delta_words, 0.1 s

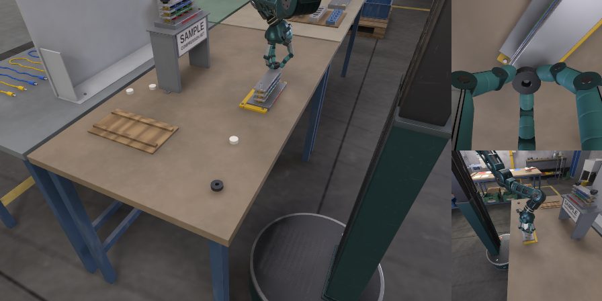R 184 539 1145, 0 100 1, -94 0 33, 28, tips 0 -22 151, 19 11 151, -19 11 151. Base. Camera 1442, -1 65 76, 100 2 0

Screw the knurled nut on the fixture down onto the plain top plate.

R away 1 cw 3 close 1t500499500i501500501m499501501 B500500500
